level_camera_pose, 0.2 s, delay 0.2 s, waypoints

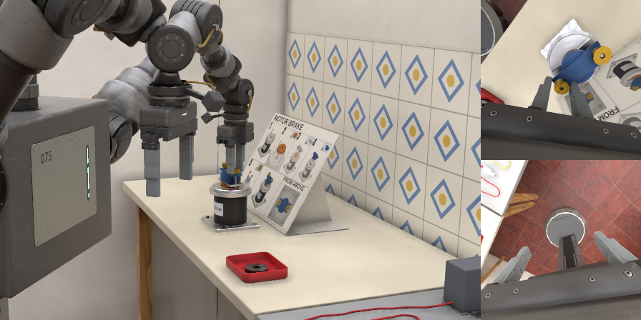R -107 286 1191, 0 100 0, -34 0 -94, 110. L -8 453 2038, 0 100 0, 57 0 82, 31. Camera 621, 0 21 98, 100 -1 0
R473571548500600500466500406110 L498613759500600500557500582031

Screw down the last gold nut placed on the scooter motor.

L498613760500600500471500596031
